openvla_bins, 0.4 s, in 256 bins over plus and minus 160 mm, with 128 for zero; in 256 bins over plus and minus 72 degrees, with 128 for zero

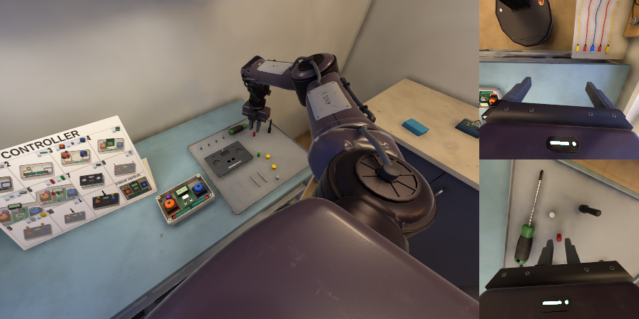R 70 -145 877, -1 62 79, 87 39 -29, 23. L -398 322 280, 0 62 78, -85 41 -33, 110. Base. Head -46 52. Camera 652, 0 -62 -79

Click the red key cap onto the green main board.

128 136 138 128 129 127 53 128 128 128 128 128 128 255 128 128 128 128 128
